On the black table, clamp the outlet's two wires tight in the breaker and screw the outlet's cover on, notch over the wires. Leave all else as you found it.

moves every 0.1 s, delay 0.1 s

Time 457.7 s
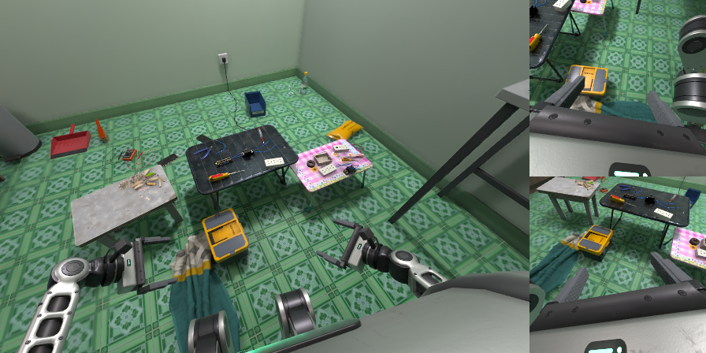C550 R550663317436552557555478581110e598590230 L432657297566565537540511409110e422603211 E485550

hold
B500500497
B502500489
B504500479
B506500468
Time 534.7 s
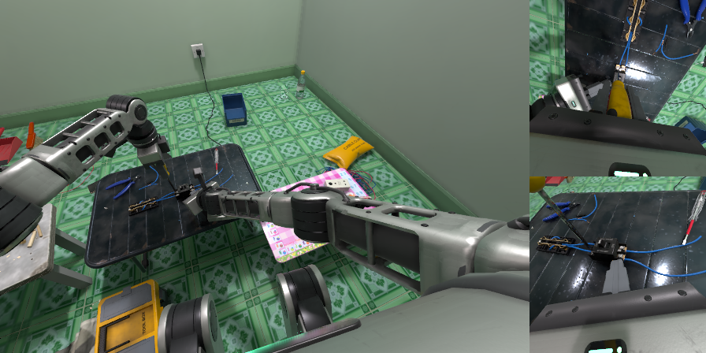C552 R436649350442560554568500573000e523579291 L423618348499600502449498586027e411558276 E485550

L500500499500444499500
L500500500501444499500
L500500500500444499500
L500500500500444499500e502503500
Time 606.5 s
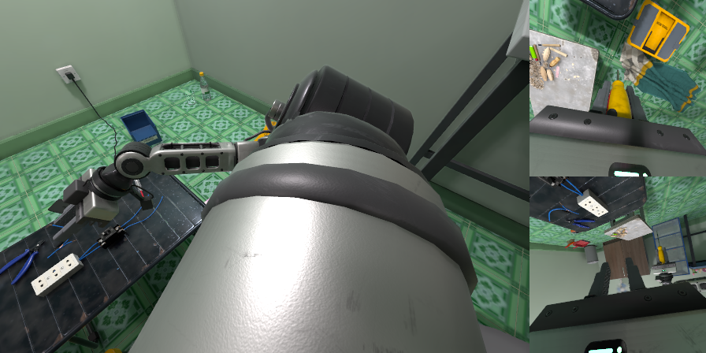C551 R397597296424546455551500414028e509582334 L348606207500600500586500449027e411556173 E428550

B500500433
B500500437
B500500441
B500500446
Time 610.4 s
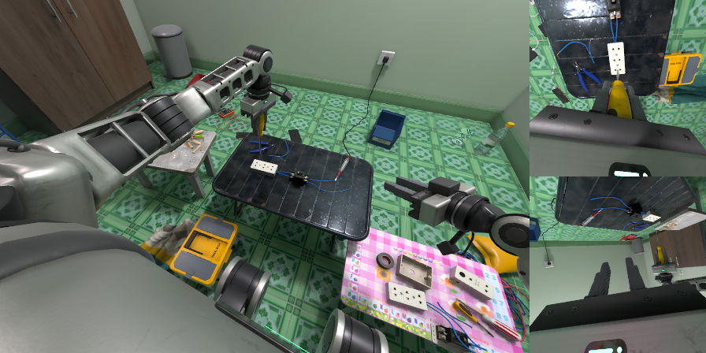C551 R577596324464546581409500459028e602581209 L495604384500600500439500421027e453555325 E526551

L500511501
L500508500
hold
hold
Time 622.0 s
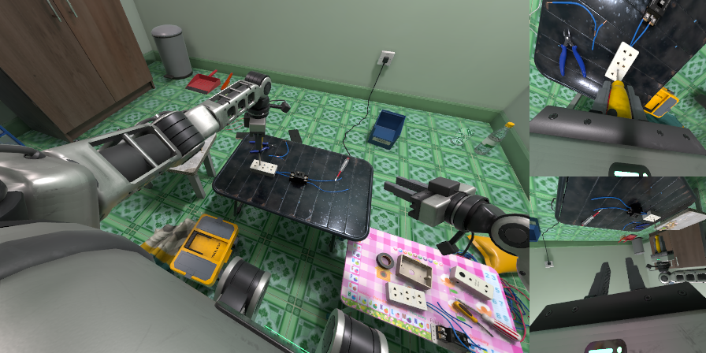C551 R577596324464546581409500459028e602581209 L494620384500600500495500400027e458561322 E526551

L500501500
hold
hold
L500502499500515500500
L499504498500531500500
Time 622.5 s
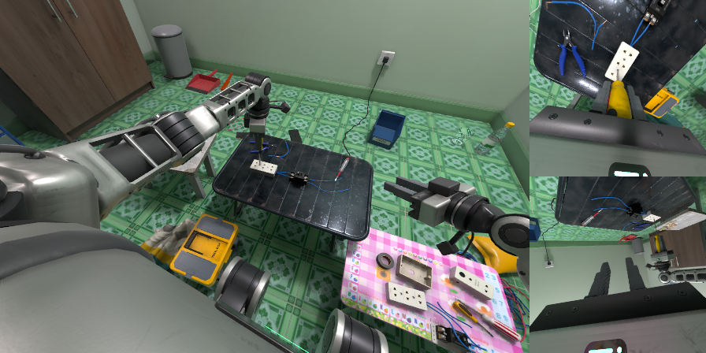C551 R577596324464546581409500459028e602581209 L494620384500600500495500400027e458561322 E526551

L499504499500543500500
L499504499500552500500
L499504499499556500500
L500504499499557500500e497495503
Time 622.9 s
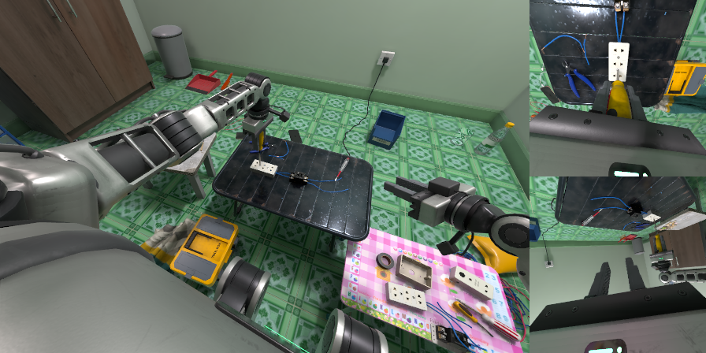C551 R577596324464546581409500459028e602581209 L494621384500600501438501421027e456561322 E526551

L500504499500558500500e497495504
L499504499500558500500
L499504498499557500500
L499504499499557501500
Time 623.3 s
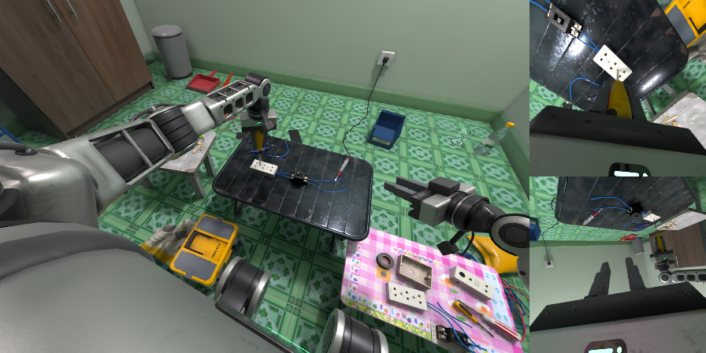C551 R577596324464546581409500459028e602581209 L494620384501600500400501496027e455558324 E526551

L499505499500557501500
L499505499500557500500
L499505499500558500500
L499505499500558500500
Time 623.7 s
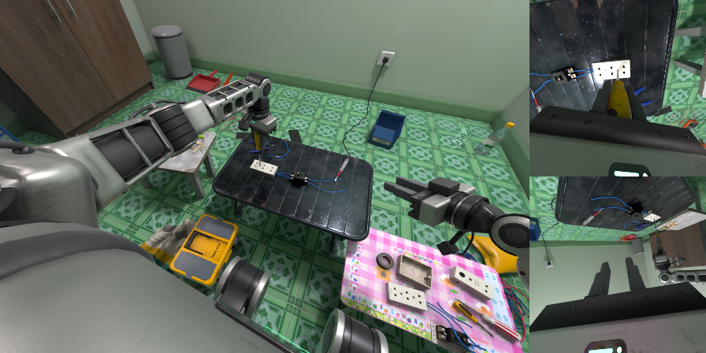C551 R577596324464546581409500459028e602581209 L494621384501600500432501574027e455557324 E526551

L499505499500557501500
L498505499500557501500
L498505499500557500500
L498505499499557500500e498496501
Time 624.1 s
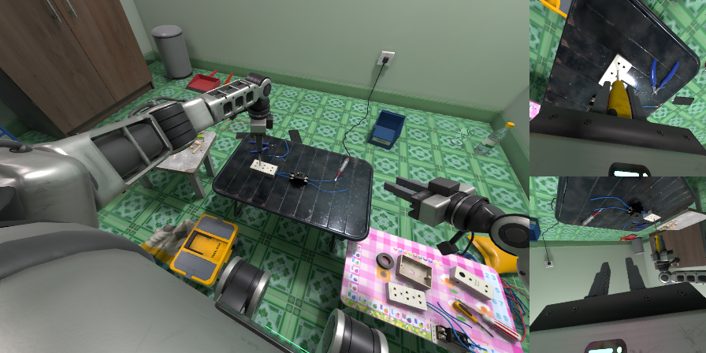C551 R577596324464546581409500459028e602581209 L495621384500600500513500599027e455556325 E526551

L498505499500558501500e499495503
L498505499500558501500
L498505499500557501500
L498505500500555501500
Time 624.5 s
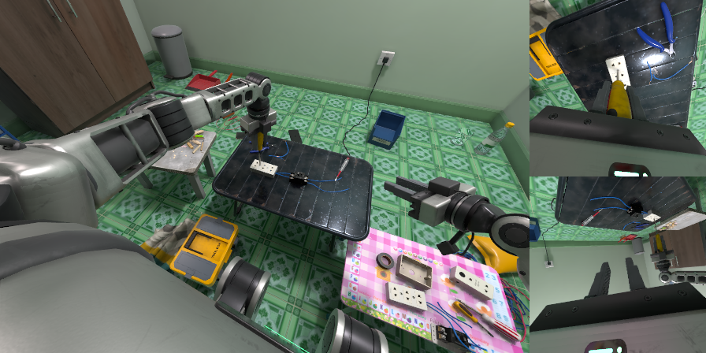C551 R577596324464546581409500459028e602581209 L494620384500600500584500554027e454554325 E526551

L498505500500544500500
L498505499500530500500
L499505499500516501500
L499505499500506501500
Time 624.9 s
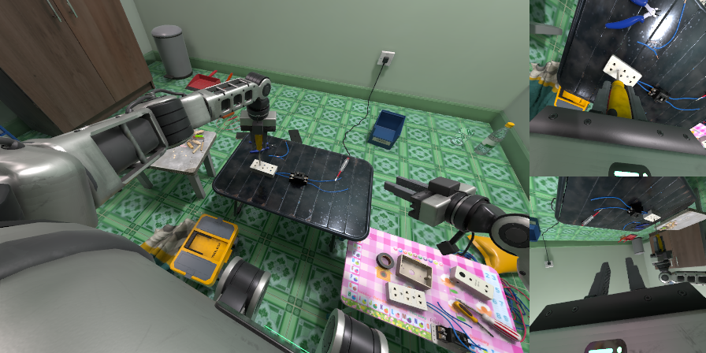C551 R577596324464546581409500459028e602581209 L494621384500600500600500491027e453554326 E526551

hold
hold
L499502500500495500500
L499500501500491500500
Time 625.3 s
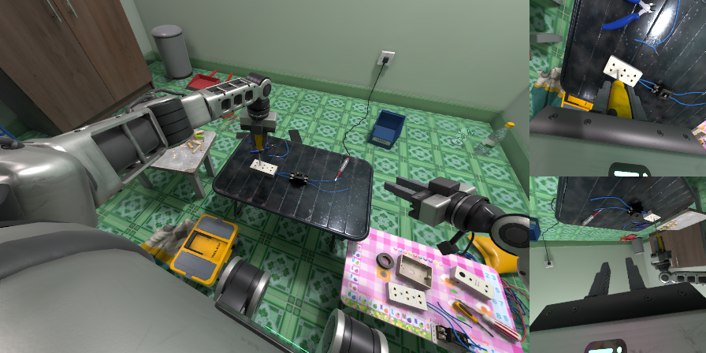C551 R577596324464546581409500459028e602581209 L494621384500600500599500486027e454554326 E526551

L499496501
L500492501500496501500
L500489501500487501500
L500490500500475500500
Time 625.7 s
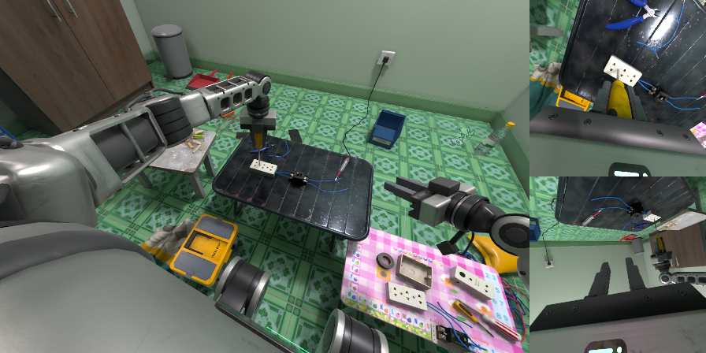C551 R577596324464546581409500459028e603581209 L494619384499600500600501495027e453553326 E526551

L500493500500461500500
L500498500500450500500
L501500499500445500500
L500500499500444500500e499501500
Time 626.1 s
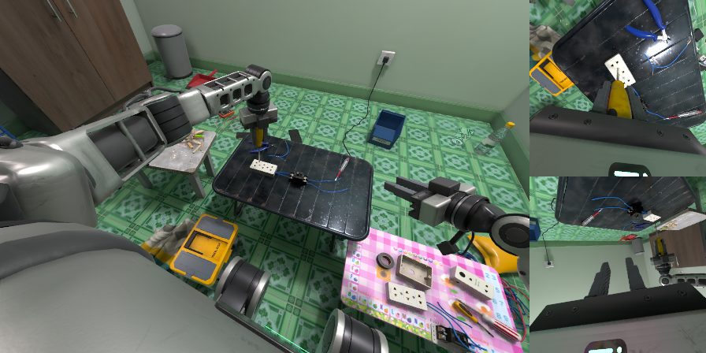C551 R577596324464546581409500459028e603581209 L494616384500600500592501540027e453553326 E526551

L500500500500445500500
L500500501500444500500
L500500500500444501500
L500499500500444501500
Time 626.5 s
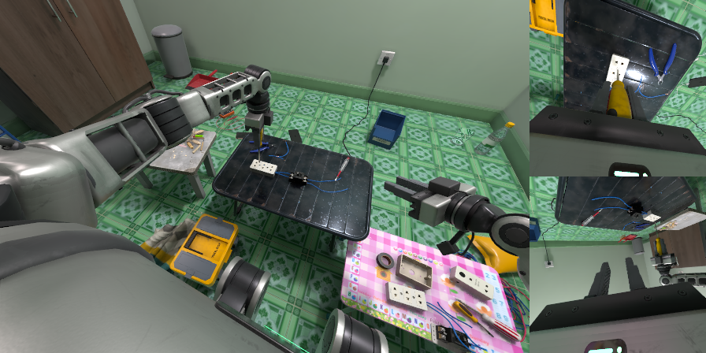C551 R577596324464546581409500459028e603581209 L494616384500600499520501598027e453554325 E526551

L500500500500444500500
L500500500500444500500
L500500500500444500500e499501499
L501500500500444500500
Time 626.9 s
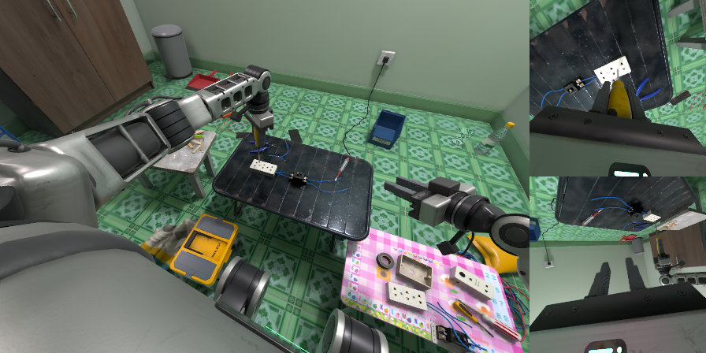C551 R577596324464547581409500459028e602581209 L494616384500600499438500579027e454556324 E526551

L500500500500444500500
L500500499500444500500
L499499500500444500500
L499500500500444501500
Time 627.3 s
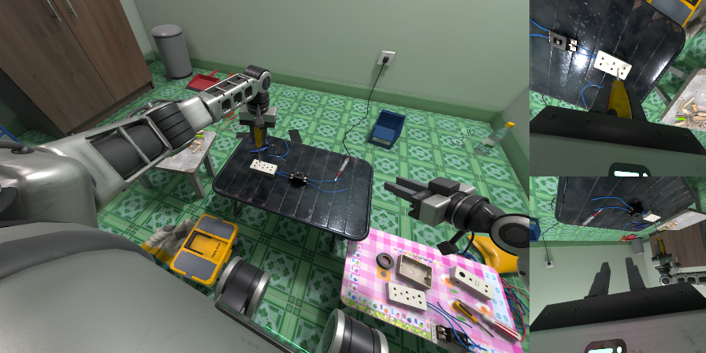C551 R577596324464546581409500459028e602581209 L494616384501600500401501516027e454558324 E526551

L500500500500444501500
L500501500500444500500e501502499
L500501500501444500500
L499501500501446500500
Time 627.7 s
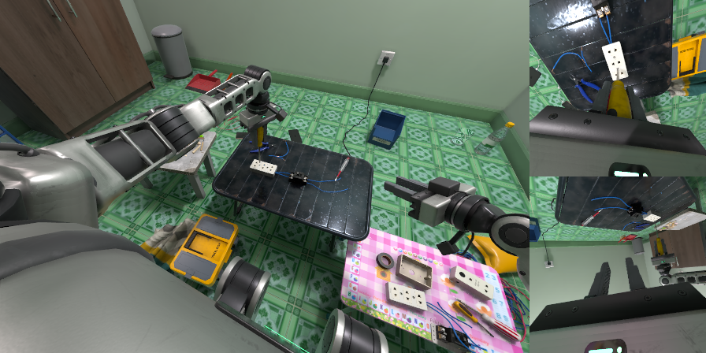C551 R577596324464546581409500459028e602581209 L494616384500600500431500428027e455559323 E526551

L500501500500456500500
L500501500500469500500
L501500500500483500500
hold
